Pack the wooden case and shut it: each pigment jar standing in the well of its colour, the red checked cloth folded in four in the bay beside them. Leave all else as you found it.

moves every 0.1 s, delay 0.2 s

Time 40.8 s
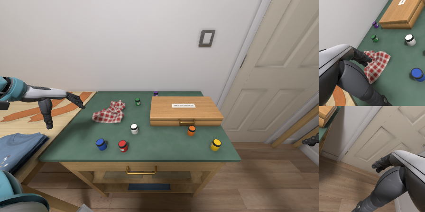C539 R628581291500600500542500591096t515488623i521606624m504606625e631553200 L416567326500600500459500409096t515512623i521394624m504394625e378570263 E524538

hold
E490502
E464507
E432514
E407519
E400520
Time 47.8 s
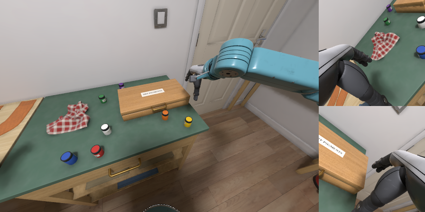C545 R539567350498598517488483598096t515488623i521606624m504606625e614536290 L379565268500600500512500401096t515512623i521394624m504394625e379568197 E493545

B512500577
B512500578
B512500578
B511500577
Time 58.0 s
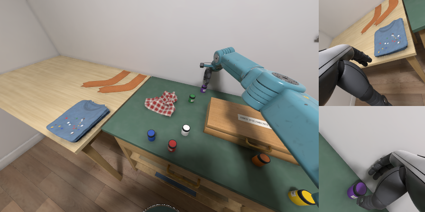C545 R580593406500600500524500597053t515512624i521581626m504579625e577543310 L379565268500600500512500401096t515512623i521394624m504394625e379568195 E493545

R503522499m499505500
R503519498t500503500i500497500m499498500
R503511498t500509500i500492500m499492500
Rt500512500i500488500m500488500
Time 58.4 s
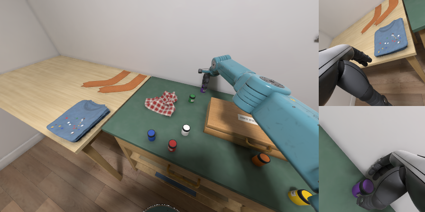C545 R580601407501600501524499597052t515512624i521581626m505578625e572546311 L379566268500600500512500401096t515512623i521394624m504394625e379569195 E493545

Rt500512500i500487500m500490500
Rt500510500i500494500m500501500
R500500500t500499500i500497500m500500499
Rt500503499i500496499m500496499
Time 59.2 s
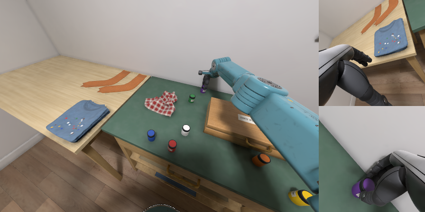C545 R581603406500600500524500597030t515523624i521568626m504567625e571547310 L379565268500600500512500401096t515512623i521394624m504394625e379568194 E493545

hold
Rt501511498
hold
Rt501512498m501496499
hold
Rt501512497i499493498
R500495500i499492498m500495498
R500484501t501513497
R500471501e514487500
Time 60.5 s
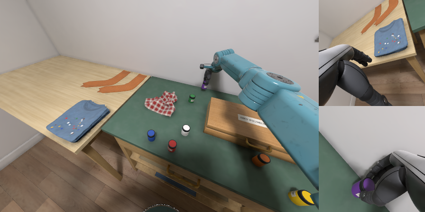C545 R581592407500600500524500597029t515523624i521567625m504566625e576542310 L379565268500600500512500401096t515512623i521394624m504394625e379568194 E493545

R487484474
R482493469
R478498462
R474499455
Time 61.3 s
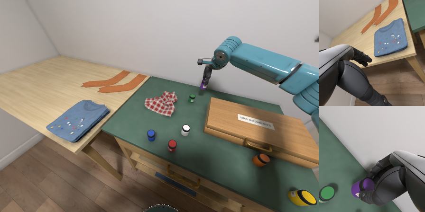C545 R567579382501600501524499597029t516523624i521567625m504566626e605538299 L379566268500600500512500401096t515512623i521394624m504394625e379569194 E493545

R474504455
R477509461
R484518473
R490528485
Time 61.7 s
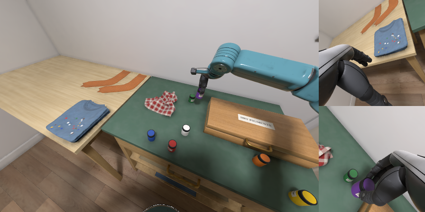C545 R556580361500600501524499597029t516523624i521567625m504566626e610537295 L379565268500600500512500401096t515512623i521394624m504394625e379568195 E493545

R495535494
R498537498
R500532499e499511499
R500525500e498508500
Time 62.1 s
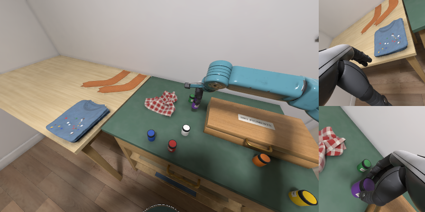C545 R551590354500600501524499597029t515523624i521567625m504566626e610542295 L379565268500600500512500401096t515512623i521394624m504394625e379568194 E493545

R500517500e499506500
R500511500
R500505500t500514497i500492498m501494498
hold
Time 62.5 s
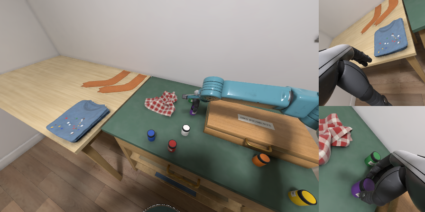C545 R551602353500600500524500597029t515523624i521567625m504566626e610547294 L379565268500600500512500401096t515512623i521394624m504394625e379568194 E493545

hold
hold
Rt500508499i500495499m500497499
Rt500501500i500499500m500499500
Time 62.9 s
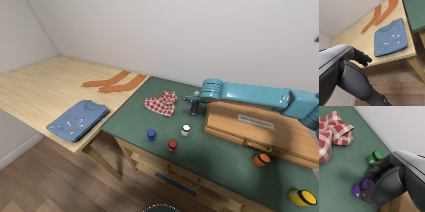C545 R551603353500600500524500597029t515523624i521567625m504566626e610547294 L379565268500600500512500401096t515512623i521394624m504394625e379568194 E493545

Rt500499500i500501500m500501500
R500501500t500499500i500502500m500502500
Rt500499500i500503500m500503500
Rt500498500i500503500m500503500
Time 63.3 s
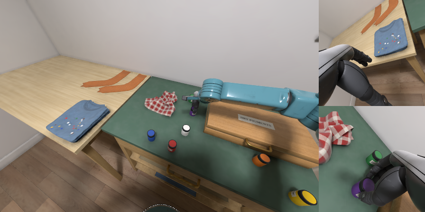C545 R551603353500600500524500597032t515521625i521568626m504567626e610547294 L379565268500600500512500401096t515512623i521394624m504394625e379568194 E493545

Rt500492500i500508500m500510500
Rt500492500i500509500m500510500
Rt500495500
Rt500499500
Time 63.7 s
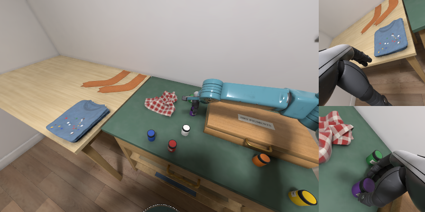C545 R551603353500600500524500597043t515516625i521575626m504574626e610547294 L379565268500600500512500401096t515512623i521394624m504394625e379568194 E493545

hold
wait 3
R500489500
R500478500
R500467500
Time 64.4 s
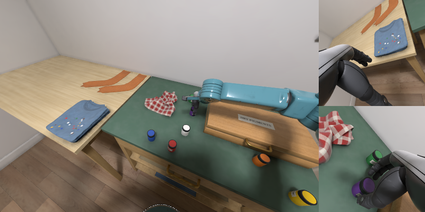C545 R551603353500600500524500597051t515514625i521579626m504579626e610547294 L379565268500600500512500401096t515512623i521394624m504394625e379568194 E493545

R500462500
R500465500e500483501
R500472500
R500484500
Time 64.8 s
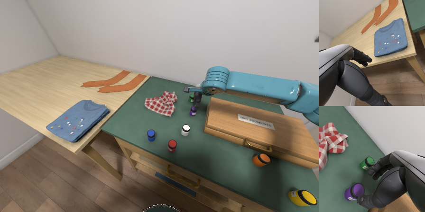C545 R551591353500600500524500597051t515514625i521579626m504579626e610542294 L379565268500600500512500401096t515512623i521394624m504394625e379568194 E493545

R500494500
hold
hold
B499500499
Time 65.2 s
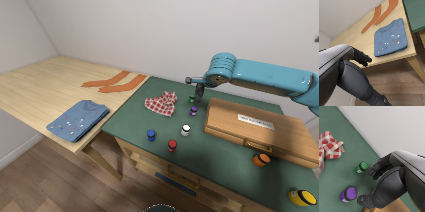C545 R551583353500600500524500597051t515514625i521579626m504579626e610539295 L379565268500600500512500401096t515512623i521394624m504394625e379568194 E493545

B492499490
B480498473
B467498457
B458498445
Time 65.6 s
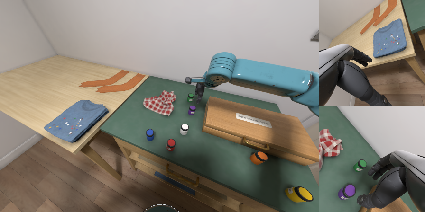C545 R551583353500600500524500597051t515514625i521579626m504579626e609538296 L379566268500600500512500401096t515512623i521394624m504394625e379568193 E493545

B455497440
B457497442
B463498451
B473498465
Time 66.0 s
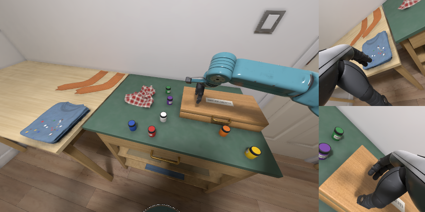C545 R551583353500600500524500597051t515514625i521579626m504579626e607539300 L379565268500600500512500401096t515512623i521394624m504394625e379568194 E493545

B487499483
hold
hold
hold
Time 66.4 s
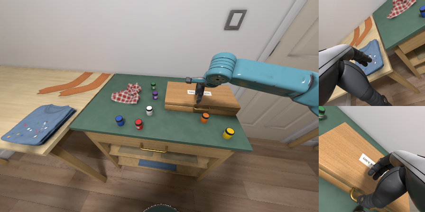C545 R551583354500600501524500597051t515514625i521579626m504579626e610539295 L379565268500600500512500401096t515512623i521394624m504394625e379568195 E493545

hold
hold
hold
R501501497504499499500t500505500i500496500m500495500
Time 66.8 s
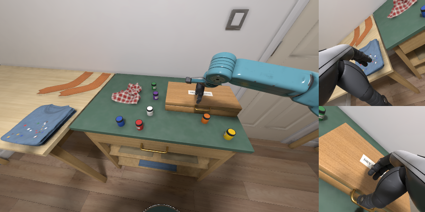C545 R551583353500600500524500597051t515514625i521579626m504579626e610539295 L379565268500600500512500401096t515512623i521394624m504394625e379568195 E493545

R502502493508499498500t500511500i500490500m500489500
R503504490512498498500t500513500i500487500m500487500
R503505488515497497500t500512500i500488500m500492500
R504505487516497497500t500504499i500494499m500494499
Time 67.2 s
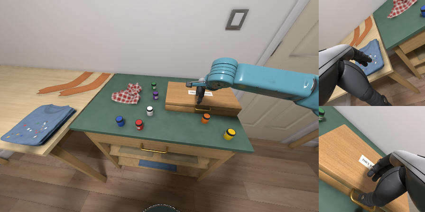C545 R551583352502600508523492597037t515521625i521573626m504572626e611539294 L379565268500600500512500401096t515512623i521394624m504394625e379568194 E493545

R504506486516498497500t500504499i500496499
R503506486517497497500t500503499i500497499m500497499
R503506487517497497500t500500501i500499500m500499500
R504507487516497497500t500501500m500499500
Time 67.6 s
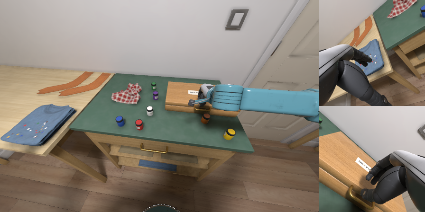C545 R553585347505595532518468593020t515529624i521564625m504564625e616543289 L379565268500600500512500401096t515512623i521394624m504394625e379568194 E493545

R504509488516498497500t500506498i499497499m500497499e505511493
R503513490516498497500t500501500i500501500m499500500
R501516493514498497500i500501501m500501501
R501518495511499498500m500502501
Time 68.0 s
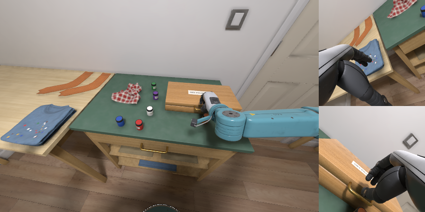C545 R555588343508584554513445583014t515533623i521561624m504562625e619548285 L379565268500600500512500401096t515512623i521394624m504394625e379568194 E493545

R500517498508500499500
R500511499
hold
hold
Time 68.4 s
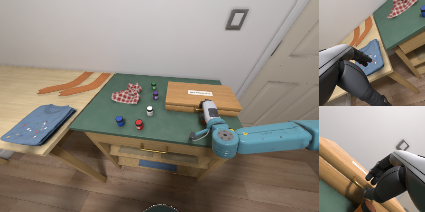C545 R555595341509575566510434574018t515530624i521563626m504564626e619555284 L379565268500600500512500401096t515512623i521394624m504394625e379568194 E493545

R500500500500500500500
hold
R500500501
R500502504
R501504507
R501508509
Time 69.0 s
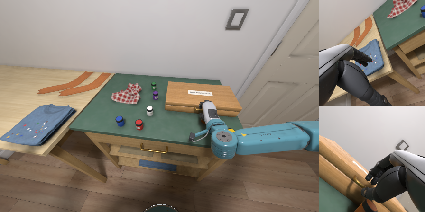C545 R555595341509575566510433574018t515530624i521563626m504564626e618556284 L379565268500600500512500401096t515512623i521394624m504394625e379568194 E493545

R501510511
R502510510
R501508508
R500505504
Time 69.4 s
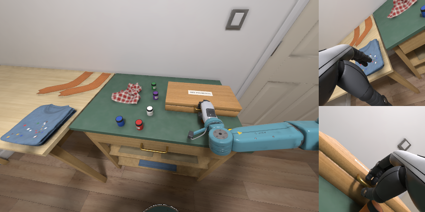C545 R555599346509575566510433574018t515530624i521563626m504564626e618557284 L379565268500600500512500401096t515512623i521394624m504394625e379568194 E493545

hold
R500500500
Rt500503500i500496500m500496500
Rt500506500i500494500m500494500
Ri500494500m500494500
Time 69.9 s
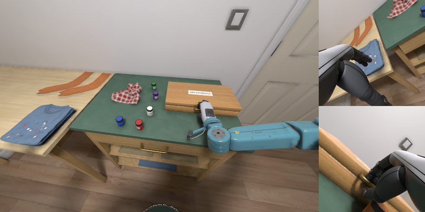C545 R556601347509575566510433574018t515530624i521563626m504564626e617558285 L379565268500600500512500401096t515512623i521394624m504394625e379568194 E493545

Rt500505500i500493500m500494500
Rt500505500i500493500m500494500
Rt500505500i500499499m500499499
Rt500505500
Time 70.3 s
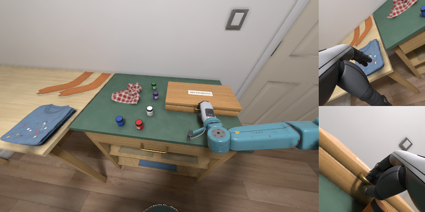C545 R556601347509575566510433574007t515536624i521557626m504558626e617557285 L379565268500600500512500401096t515512623i521394624m504394625e379568194 E493545

Rt500503499i499492498m500496498
Rt501509496i499486496m500492497
Rt502516493i498482494m501489496
Rt502518492i498482493
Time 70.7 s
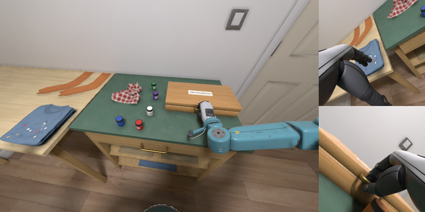C545 R556601347509575566510433574002t515540625i521557626m504557626e617557285 L379565268500600500512500401096t515512623i521394624m504394625e379568194 E493545

Ri499484493m501493497
Rm500494497
R500498499
R499491500e501493502
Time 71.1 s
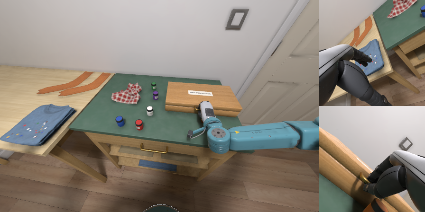C545 R556601347509575566510433574000t515541624i520553626m505553625e617557285 L379565268500600500512500401096t515512623i521394624m504394625e379568194 E493545

R499482503
R500471507498500500500
R501462511497500500500
R502455515497500500500t502517493i497488495m500498499
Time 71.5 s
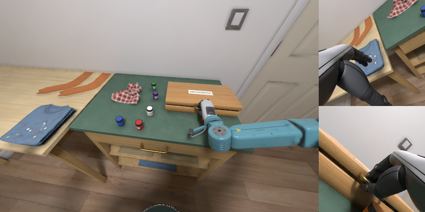C545 R556598348509575566510433574000t516541623i523551625m504552624e617555285 L379565268500600500512500401096t515512623i521394624m504394625e379568194 E493545

R502453519497500500500m500497499e504473501
R503453524497500501500
R504455528497500501500t503515494i498487495
R505458532497500500500
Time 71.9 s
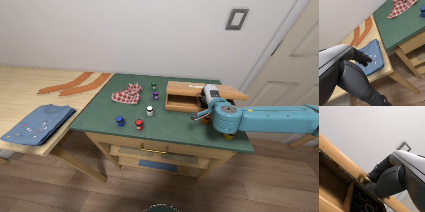C545 R557580354509578562511437577000t515543623i521550625m504549623e620546285 L379565268500600500512500401096t515512623i521394624m504394625e379568194 E493545

R505461535498500500500
R506465538498500501500t503516494i501486494e491483509
R507468541e488483511
R507472544
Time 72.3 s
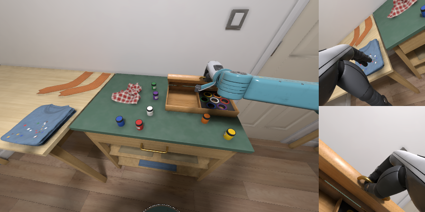C545 R558562367509581559511441580000t514542623i518551626m504549624e618538287 L379565268500600500512500401096t515512623i521394624m504394625e379568194 E493545

R507476546
R507481548t503517493
R507485549503500499500
R507491550507500499500e477498516
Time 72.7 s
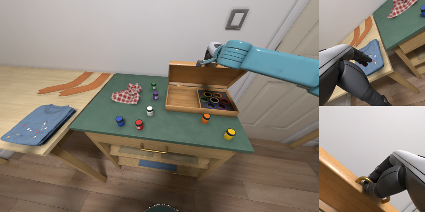C545 R561551386508582557512442581000t514542623i519550625m504549624e612533293 L379565268500600500512500401096t515512623i521394624m504394625e379568194 E493545

R507495549510500498500
R507499546510500498500
R506502542509500499500
R505503532508500499500
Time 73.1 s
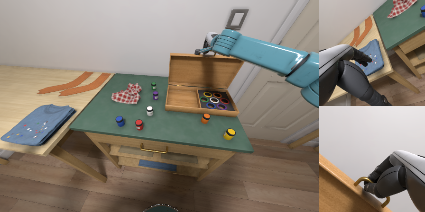C545 R564546407509577563511437577000t514542623i519550625m504549624e602532300 L379566268500600500512500401096t515512623i521394624m504394625e379568194 E493545

R503502521506500499500
R502499510504500499500
R500498503t502517493
Rm500497499
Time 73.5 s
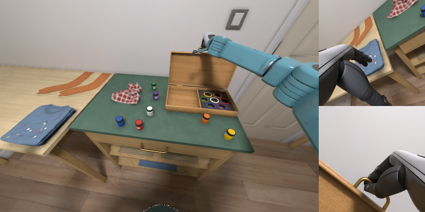C545 R566548422510571570510429570000t514541623i519550625m504549623e592536305 L379566268500600500512500401096t515512623i521394624m504394625e379568194 E493545

hold
R499499500t501513495i500490496m500498499
R500498501t500505499i500497499m500500499
R500497501t501500500i500501500m500501500
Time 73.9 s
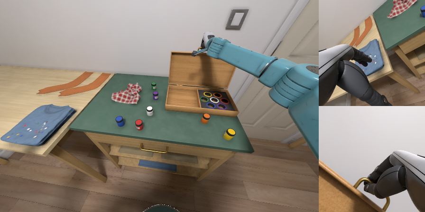C545 R566548423510569571510428569000t514541623i519550625m504548624e591537306 L379566268500600500512500401096t515512623i521394624m504394625e379568194 E493545

R500497501t500499500i500501500m500502500
Rt500500499i500502500m500502500
Rt500501499i500503500m500503500
Rt501498499i500507500m500507501
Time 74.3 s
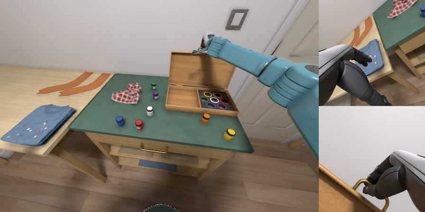C545 R566547424510569571510428569000t513536625i519551625m504549623e590536306 L379566268500600500512500401096t515512623i521394624m504394625e379569194 E493545

Rt501491499i500513500m500513501
Rt502489499i501512500m500512501
Rt501492500m500508501
Rt501499501i502503500
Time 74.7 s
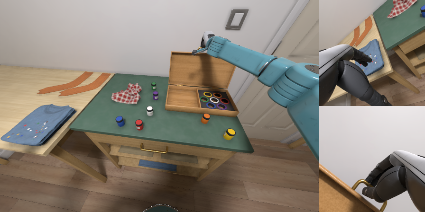C545 R566547424510569571510428569014t514531624i519560625m504560624e590536306 L379566268500600500512500401096t515512623i521394624m504394625e379569194 E493545

hold
R500500499t500501501
R499497495m500501500
R498493490
R498490482498500500500
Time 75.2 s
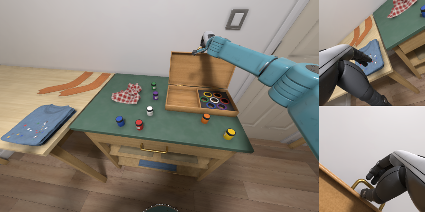C545 R566547423510569571510428569022t515528624i521565625m504565625e590536306 L379566268500600500512500401096t515512623i521394624m504394625e379569194 E493545

R497489475495500501500t500497500i500503500m500503500e520487490
R496490469491500501500t500492500i500508500m500508500
R496493467489500501500t500492500i500508500m500508500
R496496470489499501500
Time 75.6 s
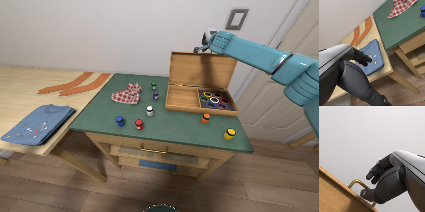C545 R565543414510573568510431572025t515527625i521567625m504567625e597533303 L379565268500600500512500401096t515512623i521394624m504394625e379568194 E493545

R496498476491499501500
R498499487494500501500
hold
R500500500
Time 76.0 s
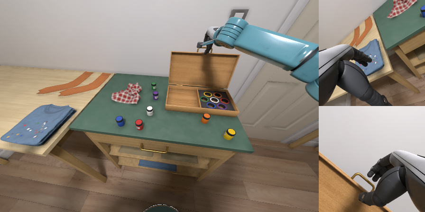C545 R563541402508581558511442581039t515520625i521574625m504574625e603529299 L379565268500600500512500401096t515512623i521394624m504394625e379568195 E493545

hold
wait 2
R499500501
hold
hold
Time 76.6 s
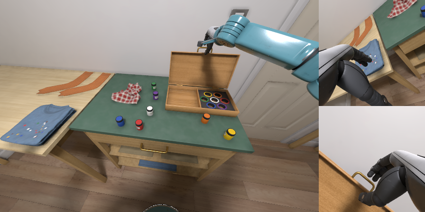C545 R563541402508582557511443581039t515520625i521574625m504574625e603528299 L379565268500600500512500401096t515512623i521394624m504394625e379568194 E493545

hold
R500507490498504502500t500498500i500502500m500502500
R500516480495508503500t500493500i500507500m500507500
R500524470492511504500t500493500m500507500e507500495
R500528463490513506500i500505500
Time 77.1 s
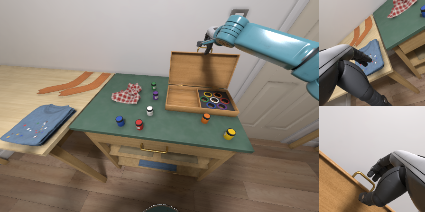C545 R563542401508583555514444582040t515519625i521574625m504574625e604529299 L379565268500600500512500401096t515512623i521394624m504394625e379568194 E493545

R501530460490515506500
R500532459489515506500
R500532459488515506500
R501532459488515506500
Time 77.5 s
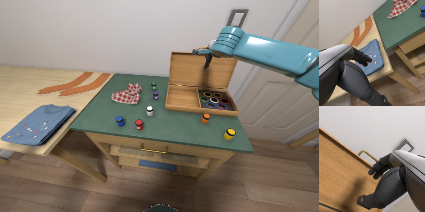C545 R563554386511590543533456584053t515513625i521581625m504581625e607530297 L379566268500600500512500401096t515512623i521394624m504394625e379569195 E493545

R501532459488515506500e501507500
R500533459488515506500e501506500
R500533459488515506500
R501533459489515506500
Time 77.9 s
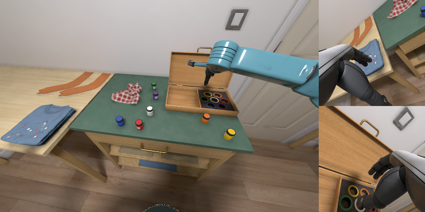C545 R563568367509596526554473580054t515513625i521581625m504581625e608534296 L379565268500600500512500401096t515512623i521394624m504394625e379568194 E493545

R501533460489515506500e503508498
R501533463489514506500e502499498
R501529472491511504500e501496499
R501523481494507503500e501501499
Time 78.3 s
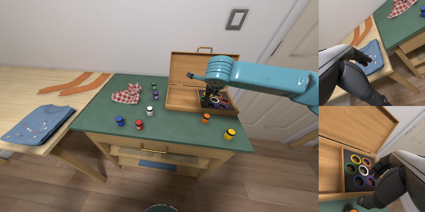C545 R563582349504599510572490569054t515513625i521581625m504581625e609538295 L379565268500600500512500401096t515512623i521394624m504394625e379568194 E493545

R500514490497504502500e500503500
hold
hold
hold
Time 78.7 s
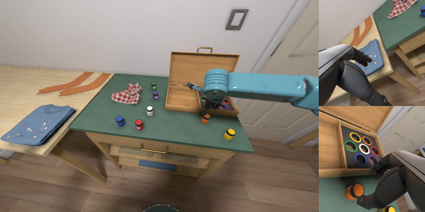C545 R564592340500600501580500560054t515513625i521581625m504581625e610538295 L379566268500600500512500401096t515512623i521394624m504394625e379568194 E493545

R500506500
R500512500
R500518500
R499521501
